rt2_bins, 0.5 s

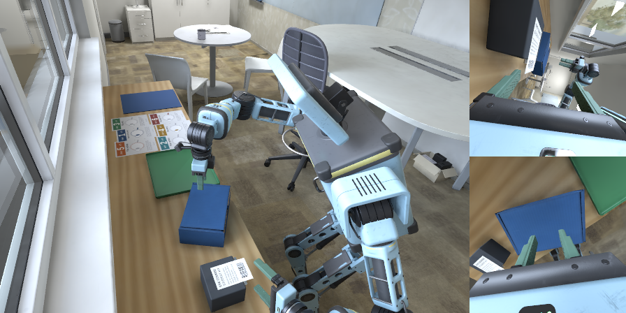R 557 -6 184, 0 0 -100, -17 -99 0, 44. L 389 346 129, 53 -84 -13, 7 -11 99, 103. Base. Camera 527 814 899, -8 -80 -59, -100 7 5

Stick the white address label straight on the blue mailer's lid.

0 128 128 128 128 128 128 154 136 116 93 128 129 95 192 128 128 128
